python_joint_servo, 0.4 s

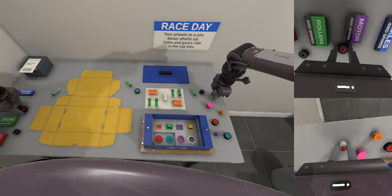R joints 92 35 -124 66 -60 14 30, 575 -305 25, 0 0 -100, -100 -8 0, 22. L joints 83 72 -122 44 -59 25 -15, 377 693 17, 0 0 -100, 100 9 0, 29. Torso joints 722. Base. Head 7 57. Camera 125 10 640, 54 6 -84, 12 -99 0
right.servo_j([1.608, 0.609, -2.170, 1.149, -1.044, 0.249, 0.516])
right.gripper.move(0.022)
left.servo_j([1.451, 1.250, -2.130, 0.773, -1.031, 0.434, -0.256])
left.gripper.move(0.029)
torso.move(0.722)
base.move(0.000, 0.000, 0.000)
head.move(0.121, 0.994)

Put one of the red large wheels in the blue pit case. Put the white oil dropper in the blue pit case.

right.servo_j([1.648, 0.640, -2.157, 1.209, -1.077, 0.237, 0.528])
right.gripper.move(0.018)
left.servo_j([1.645, 1.434, -2.055, 1.101, -1.196, 0.192, -0.210])
left.gripper.move(0.000)
